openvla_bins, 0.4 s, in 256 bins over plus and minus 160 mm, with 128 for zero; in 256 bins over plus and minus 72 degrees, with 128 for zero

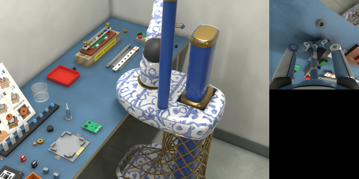R 206 -301 2304, -1 77 64, -55 53 -64, 13, tips 0 -13 146, 14 8 146, -12 7 147. Base. Camera 1275, 0 -77 -64

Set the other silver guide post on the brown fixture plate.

127 119 121 128 128 128 0 128 128 128 128 128 128 128 128 128 128 128 128
